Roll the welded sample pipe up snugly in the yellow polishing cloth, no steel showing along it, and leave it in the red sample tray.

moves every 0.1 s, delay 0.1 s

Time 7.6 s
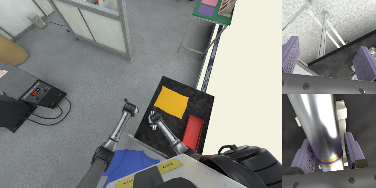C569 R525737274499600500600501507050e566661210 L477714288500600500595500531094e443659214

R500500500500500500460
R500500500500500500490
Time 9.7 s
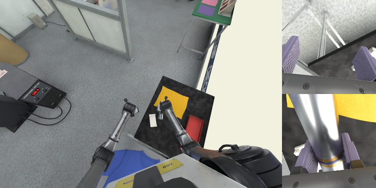C569 R546726297500600500598500481041e571661220 L476714288500600500595500531094e443659214

R538501543501513500500
R537501543501513500500
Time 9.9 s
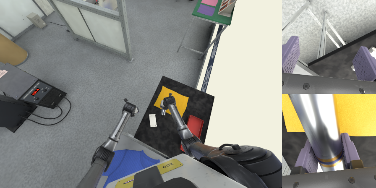C569 R554726306499600499596501471041e573661227 L476714288500600500595500531094e443659214

R537504542500514499500
R534510539500514499500
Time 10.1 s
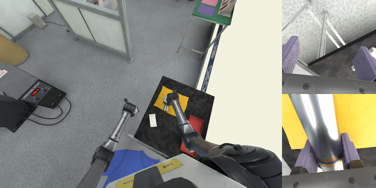C569 R562727315499600500593501462041e574661234 L477714288500600500595500531094e443659214

R524523527500509500500
R512533514
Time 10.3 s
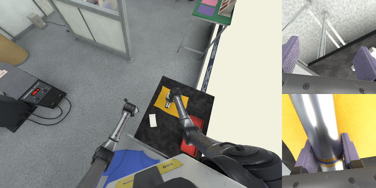C569 R569729323500600500588500453041e575660243 L477714288500600500595500531094e443659214

R503529503
R500517500
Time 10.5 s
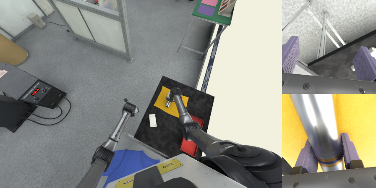C569 R570735324499600499588500452041e574658249 L477714288500600500595500531094e443659214

hold
hold
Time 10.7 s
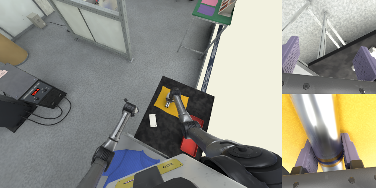C569 R570739325499600500588500452041e573658251 L476714288500600500595500531094e443659214

hold
R499502499500500500515
hold
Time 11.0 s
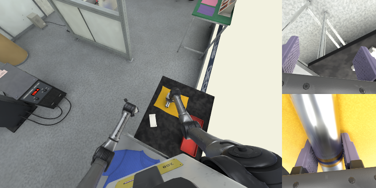C569 R571739325500600500588500452041e573658251 L477714288500600500595500531094e443659214

hold
hold
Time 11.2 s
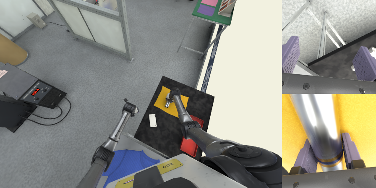C569 R570740325500600500588500452048e573658251 L477715288500600500595500531094e443659214

R500500500
hold
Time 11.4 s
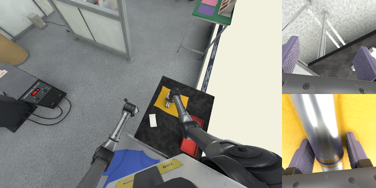C569 R570740325500600500588500452056e573658251 L477714288500600500595500531094e443659214

hold
hold
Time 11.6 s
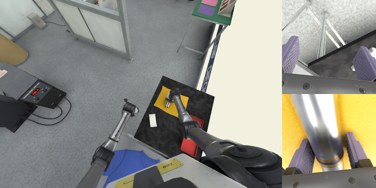C569 R570740325500600500588500452056e573658251 L477714288500600500595500531094e443659214

R500479500
R497461502
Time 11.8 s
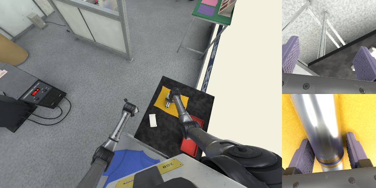C569 R570739324500600500588500453056e573658251 L477714288500600500595500531094e443659214

R484463509
R467480518499500500480
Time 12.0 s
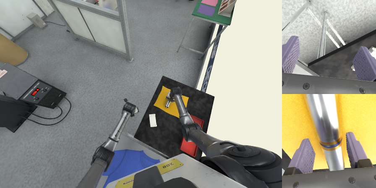C569 R570730325500600501588500452056e575659248 L477714288500600500595500531094e443659214

R454494525
R454505524
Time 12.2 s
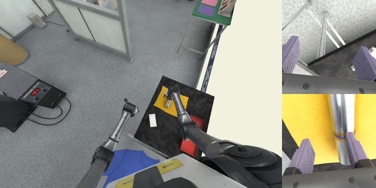C569 R561727329500600500588500452056e571658250 L476714288500600500595500531094e443659214

R469522516
R485534507
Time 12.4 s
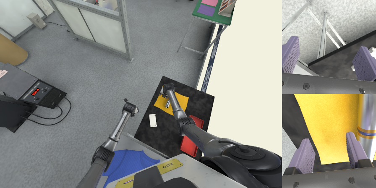C569 R554728333500600499588500452056e565657256 L476714288500600500595500531094e443659214

R496530501
R500518500
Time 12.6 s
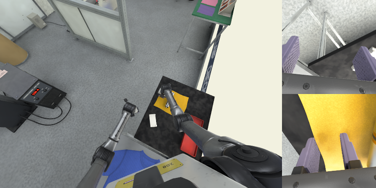C569 R551735335500600499588500452038e562655262 L476714288500600500595500531094e443659214

R500509501
R501507500
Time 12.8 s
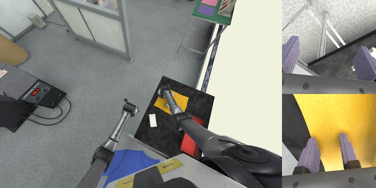C569 R550740335500600499588500452036e561654264 L476714288500600500595500531094e443659214

hold
hold
